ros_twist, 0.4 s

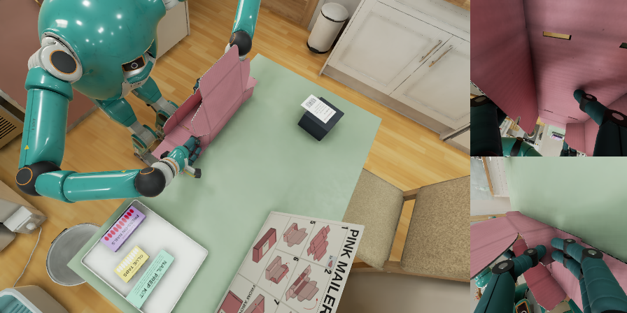R 525 -158 48, -7 84 -54, 5 -54 -84, 7, tips 0 -12 145, 12 12 146, -12 12 146. L 435 39 31, -21 -48 -85, 97 0 -24, 78, tips 0 48 145, 12 -46 146, -12 -48 147. Base. Camera 764 -423 717, -15 41 -90, 84 53 10

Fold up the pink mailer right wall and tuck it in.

right_twist: {linear: {x: -0.057, y: 0.101, z: 0.001}, angular: {x: -0.10, y: 0.01, z: -0.45}}
right_gripper: {position: 0.008}
right_thumb: {thumb_x: 0.000, thumb_y: 0.000, thumb_z: 0.000}
right_index: {index_x: 0.000, index_y: 0.000, index_z: 0.000}
right_middle: {middle_x: 0.000, middle_y: 0.000, middle_z: 0.000}
left_twist: {linear: {x: 0.000, y: 0.000, z: 0.000}, angular: {x: 0.00, y: 0.00, z: 0.00}}
left_gripper: {position: 0.078}
left_thumb: {thumb_x: 0.000, thumb_y: 0.002, thumb_z: 0.002}
left_index: {index_x: 0.000, index_y: -0.003, index_z: 0.000}
left_middle: {middle_x: 0.000, middle_y: 0.000, middle_z: 0.000}
cmd_vel: {linear: {x: 0.000, y: 0.000}, angular: {z: 0.000}}
